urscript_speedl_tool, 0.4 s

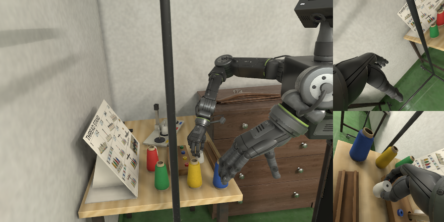R 108 534 893, 0 100 0, -59 0 -80, 25, tips 12 19 105, 21 56 106, 5 57 105, -8 33 52, -18 33 47. L 145 288 394, 0 100 0, 100 0 -10, 81, tips 13 10 103, 18 -89 104, 3 -90 105, -11 -90 102, -24 -88 86. Base. Camera 605, -2 35 94, 100 6 0

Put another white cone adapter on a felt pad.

speedl(in_tool([-0.182, -0.101, -0.070, 0.00, 0.00, 0.28]), a=5) # right
rq_move(226) # right
set_thumb([0.001, 0.004, -0.001]) # right
set_index([-0.001, -0.004, -0.001]) # right
set_middle([0.000, 0.000, 0.000]) # right
set_ring([0.000, 0.003, -0.005]) # right
set_little([-0.001, 0.004, -0.004]) # right
speedl(in_tool([0.001, 0.000, 0.000, 0.00, 0.00, 0.00]), a=5) # left
rq_move(0) # left
set_thumb([0.000, 0.000, 0.000]) # left
set_index([0.000, 0.000, 0.000]) # left
set_middle([0.000, 0.000, 0.000]) # left
set_ring([0.000, 0.000, 0.000]) # left
set_little([0.000, 0.000, 0.000]) # left
set_base([0.000, 0.000, 0.000])
